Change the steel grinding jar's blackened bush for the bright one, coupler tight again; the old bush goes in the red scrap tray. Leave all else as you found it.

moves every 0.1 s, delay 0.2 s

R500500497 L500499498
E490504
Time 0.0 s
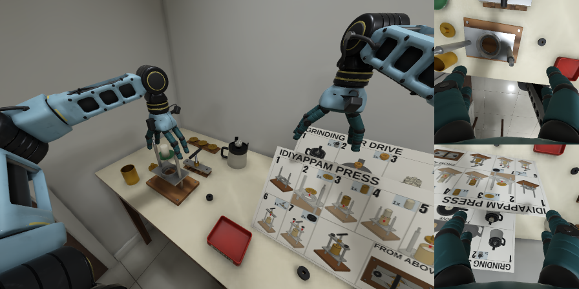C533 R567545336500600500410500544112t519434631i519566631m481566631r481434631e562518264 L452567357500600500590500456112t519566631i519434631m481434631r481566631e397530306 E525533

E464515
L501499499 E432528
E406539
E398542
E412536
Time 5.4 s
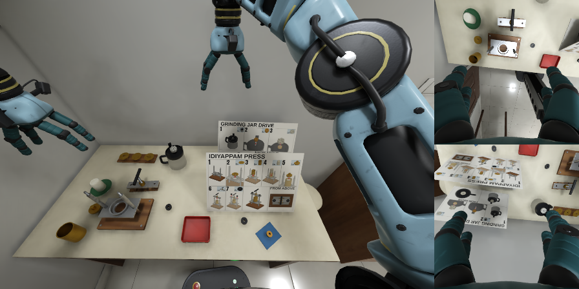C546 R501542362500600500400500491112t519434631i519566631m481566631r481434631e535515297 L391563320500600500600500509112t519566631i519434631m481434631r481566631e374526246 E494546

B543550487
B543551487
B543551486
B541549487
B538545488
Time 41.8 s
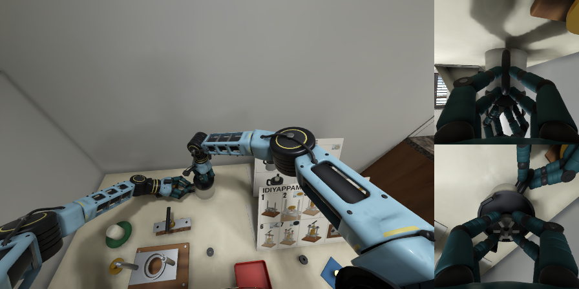C546 R478646345500600501426500567016t519484629i519516630m481516629r481483630e539561309 L457663340584551521475500597006t518510631i519488630m481487630r481510630e393588270 E494546

Rt499492502i500509501m500510502r500491501
Ri500505501m500506501r500495501
R501498499500502500500m500502501
R501495499500513500500
R501491499500527500500
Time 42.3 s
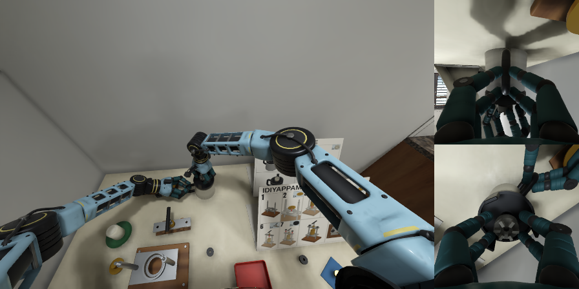C546 R478646345500600501421500562037t518473631i519526630m481527631r481473631e539561309 L457663340584551521475500597006t518510631i519488630m481487630r481510630e393588270 E494546

R501489499500544500500e499492501
R502489499500556500500e500491501
R502492499500564501500e498492502
R501495499500567501500e500495500
R501497498500568500500
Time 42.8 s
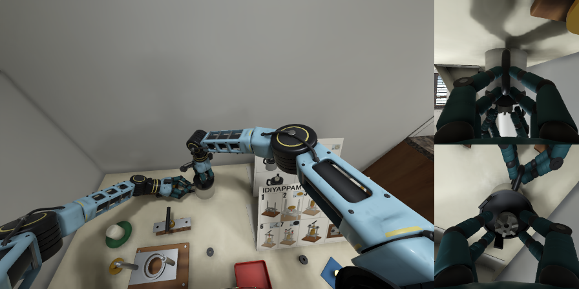C546 R478643345501600500452500588038t518473631i519527631m481527631r481473631e539559309 L457663340584551521475500597006t518510631i519488630m481487630r481510630e393588270 E494546

R501498499500568500500
R501499499500568500500
R501499499500568500500
R501499498500569500500
R501500498500569500500
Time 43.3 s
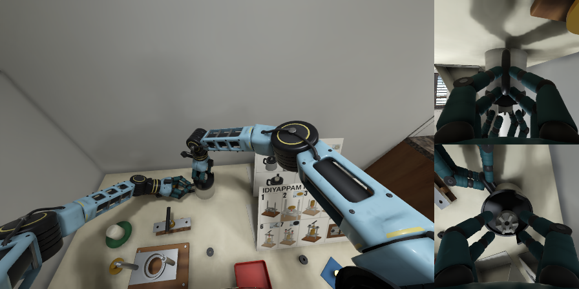C546 R478642346500600500543500590038t518473631i519527631m481527632r481473631e539557309 L457663340584551521475500597006t518510631i519488630m481487630r481510630e393588270 E494546

R502502499500569500500
R502504499500568500500
R502506499500568500500
R501507499500566500500t500505500i500495500m500493499r500505500
R501507499500556500500i500497500m500496499r500504500e495500498
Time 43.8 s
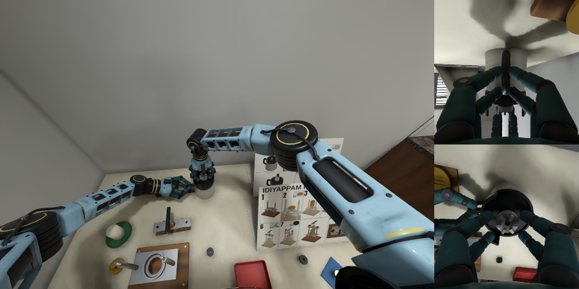C546 R478642346500600499599500516038t518473631i519527631m481527632r481473631e539557309 L457663340584551521475500597006t518510631i519488630m481487630r481510630e393588270 E494546

R501506498500543500500t500509498i500486497m500485496r500514497
R501504499501527500500t500504500i500496500m500496500r500504500
Rt500504501i500497501m500497501r500504501
R501500499500505500500i500503501m500504501r500502501
Rt500502500i500499500m500499500
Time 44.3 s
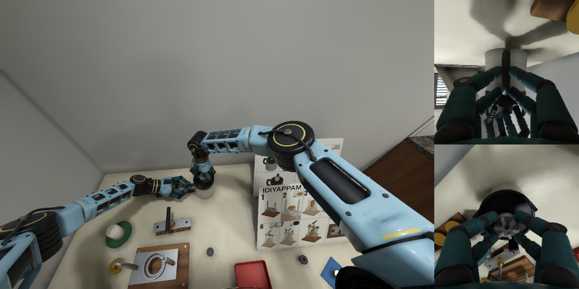C546 R478645346500600499585500447022t518481630i519518630m481517630r481482630e537557309 L457663340584551521475500597006t518510631i519488630m481487630r481510630e393588270 E494546

Rt500512495i500481493m500481493r500518493
Rt500516492i500474488m500474488r500524488
R501499498500493500500t500511495i500480492m500481492r500518491
R501499499501481500500t500511495i500479491m500481491r500520490
R501499499501466500500t500513495i500476489m500478490r500522489
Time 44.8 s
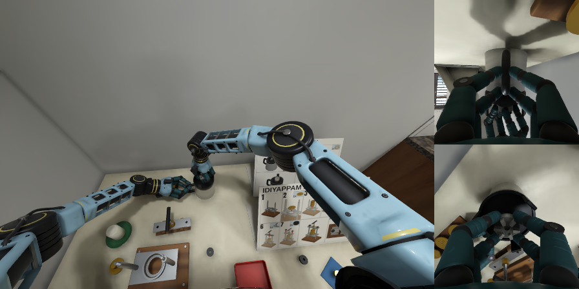C546 R478646345500600499582500443015t519485630i519516630m481515630r481485630e537557309 L457663340584551521475500597006t518510631i519488630m481487630r481510630e393588270 E494546

R502500499500452500500m500479490
R502500499500442500500t499514494i500475488m500478489r500524488
R501500499500437500500t499516492i500473485m500476487r500526485
R501499499500435500500t499518491i500470483m500474485r500529483
R501499499500435500500i500469482m500473484
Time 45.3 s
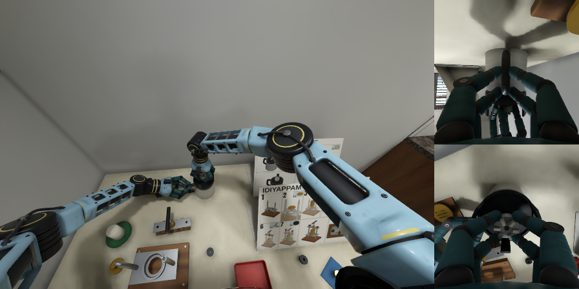C546 R478646346500600500599500487014t519485629i519516630m481513629r481486630e537558309 L457663340584551522475500597006t518510631i519488630m481487630r481510630e393588270 E494546

R501499499500434501500
R501499499500434501500
R501499498500434501500
R501499498500435500500 L502499499
R501499498500435500500
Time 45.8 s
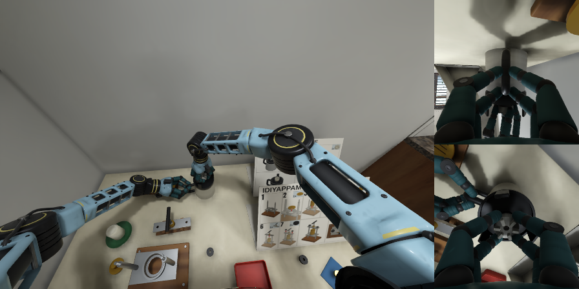C546 R478646346501600500571500570014t520486629i519516630m481512629r481487629e538559309 L457663340584551522475500597006t518510631i519488630m481487630r481510630e393588270 E494546

R500499499500435500500
R500499499500434500500
R501499499500434500500
R501498498499440500500i501468481r501528483
R501498498499452500500
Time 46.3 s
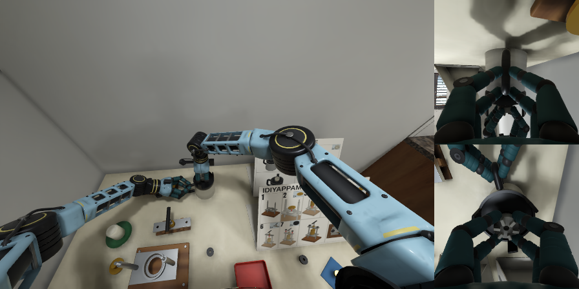C546 R478646346501600501488499599014t520486629i519516630m481512629r481487629e539560309 L457663340584550522475500597006t518510631i519488630m481487630r481510630e393588270 E494546

R501497498500467500500
R501495498
R501494499500492500500
Rt498516493i501471484m501476487r501525486
R501497499t498511496i501477489m501483492r501519491
